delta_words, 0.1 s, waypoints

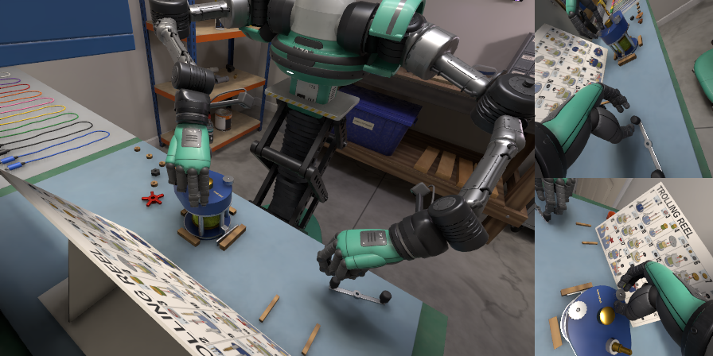R -92 373 417, -1 100 -2, 14 -1 -99, 26, tips 15 26 124, 24 67 126, 7 67 125, -10 40 66, -21 40 59. L 201 442 310, -3 100 1, 97 3 -24, 31, tips 15 -24 124, 24 -70 126, 6 -70 125, -10 -40 66, -22 -39 59. Base. Camera 525, 8 60 79, 99 -12 0

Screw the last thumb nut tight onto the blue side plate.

R down 1 ccw 19 tipright 1 close 1t500500500i500500500m500500500r500500500l500499501 L down 1 open 1t500500500i500500500m500500500r500500500l500500500 B500500500
